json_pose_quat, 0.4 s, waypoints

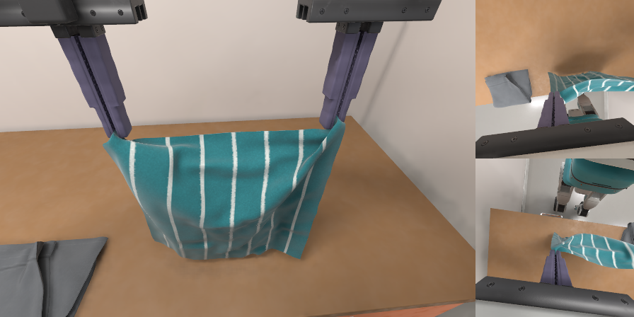R 418 -151 1176, -6 0 -100, -3 100 0, 2. L 411 143 1177, -5 -1 -100, 3 -100 0, 2. Base. Head -3 41. Camera 154 -4 1339, 75 -4 -66, -5 -100 0
{"right": {"position": [0.418, -0.151, 1.176], "rotation": [0.030, 0.014, -0.999, 0.001], "gripper": 0.002}, "left": {"position": [0.411, 0.143, 1.177], "rotation": [0.002, 1.000, 0.013, -0.027], "gripper": 0.002}, "base": [0.000, 0.000, 0.000], "head": [-0.051, 0.722]}

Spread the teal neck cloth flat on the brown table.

{"right": {"position": [0.372, -0.153, 1.176], "rotation": [0.060, 0.018, -0.998, -0.001], "gripper": 0.003}, "left": {"position": [0.365, 0.151, 1.177], "rotation": [0.002, 0.998, 0.013, -0.056], "gripper": 0.003}}
